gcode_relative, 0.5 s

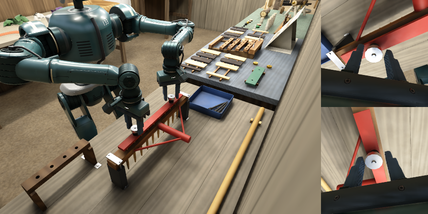R 516 -127 198, 0 0 -100, -99 -15 0, 41. L 478 108 199, 1 2 -100, -50 -87 -2, 41. Base. Camera 953 -438 702, -56 56 -61, 71 70 -1

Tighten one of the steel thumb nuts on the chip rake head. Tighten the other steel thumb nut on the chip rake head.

T1 G91 G1 X-0.1 Y0.1 Z0.0 A-0.6 B0.0 C60.0 S40.8
T2 G91 G1 X0.4 Y0.0 Z0.7 A-1.0 B-0.2 C55.8 S41.0
